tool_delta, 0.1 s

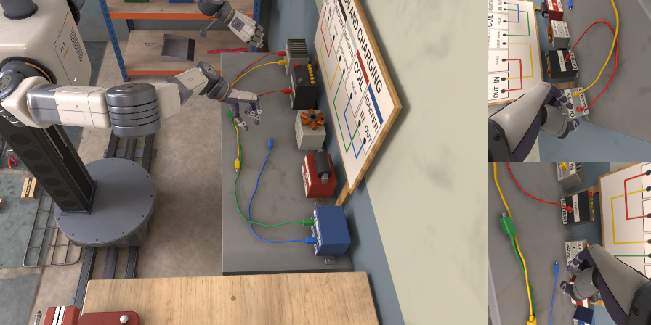R 52 853 750, 35 82 -45, 80 -1 60, 13, tips 15 27 124, 15 67 125, 6 43 74, -10 40 66, -21 40 59. L 80 840 1149, 63 67 40, -54 0 84, 14, tips 16 -27 124, 15 -67 126, 6 -44 74, -10 -40 66, -21 -39 60. Base. Camera 1741, 3 82 58, 100 -4 0

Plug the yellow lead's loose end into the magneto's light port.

R490467517517493518501t501500500i500500500m500500500r500500500l500500500 L500500500500500500501t500500500i500500500m500500500r500500500l500500500 B500500500
